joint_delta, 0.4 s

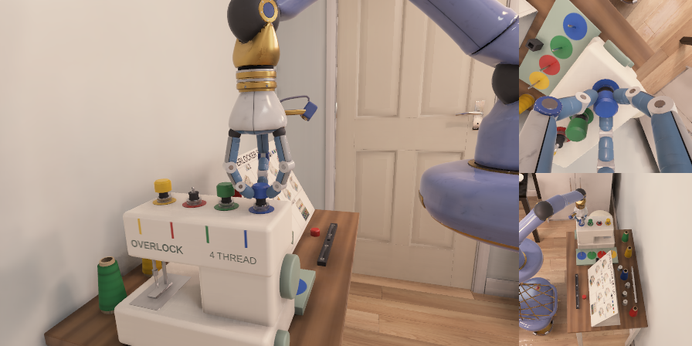R joints -7 43 40 88 -31 60 -47, 491 283 277, 0 -1 -100, -20 98 -1, 22, tips 0 -19 146, 17 9 146, -17 10 146. Torso joints 594. Base. Camera 325 742 414, 33 -91 -23, -94 -33 -4

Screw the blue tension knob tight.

R421465375499599473964485t500515492i480494490m517488489 B500500500
